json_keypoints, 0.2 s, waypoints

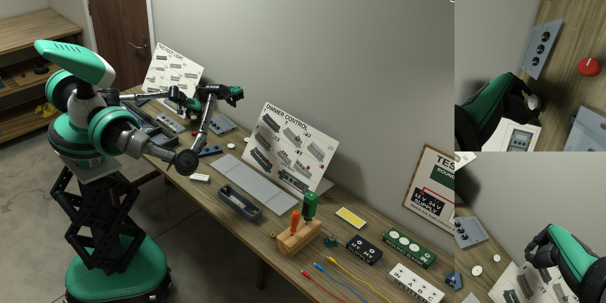R 597 -280 1162, 35 -3 -94, 88 35 32, 0, tips 13 41 123, 19 51 125, 7 44 68, -10 41 60, -21 40 54. L 615 60 905, 17 29 -94, -87 50 0, 20, tips 15 -21 124, 15 -69 125, 7 -44 73, -10 -40 65, -21 -39 59. Base. Camera -557 -1527 2232, 52 58 -62, 75 -66 2
{"right": {"points": [555.1, -276.7, 1274.0, 588.0, -283.7, 1158.4, 605.6, -276.7, 1164.8], "thumb": [12.8, 40.7, 123.3], "index": [18.6, 51.0, 125.4], "middle": [6.7, 44.1, 67.8], "ring": [-9.9, 41.4, 60.0], "little": [-21.2, 39.9, 54.3]}, "left": {"points": [594.8, 25.1, 1018.3, 597.9, 70.3, 905.4, 632.9, 50.3, 905.5], "thumb": [15.1, -21.0, 124.4], "index": [15.2, -68.8, 125.3], "middle": [6.6, -43.8, 72.8], "ring": [-9.6, -40.0, 64.8], "little": [-21.4, -39.0, 58.9]}, "base": [0.0, 0.0, 0.000]}

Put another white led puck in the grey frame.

{"right": {"points": [554.8, -276.1, 1274.1, 588.0, -283.3, 1158.5, 605.7, -276.1, 1164.9], "thumb": [14.2, 44.2, 122.3], "index": [18.7, 47.9, 125.1], "middle": [6.7, 44.1, 67.9], "ring": [-10.0, 42.3, 59.1], "little": [-20.7, 40.0, 54.3]}, "left": {"points": [592.9, 25.1, 1061.7, 603.6, 66.2, 948.7, 625.6, 53.6, 949.1], "thumb": [16.1, -33.4, 122.4], "index": [16.6, -56.4, 123.2], "middle": [6.6, -43.8, 68.6], "ring": [-9.6, -40.0, 60.7], "little": [-20.4, -40.0, 55.9]}}
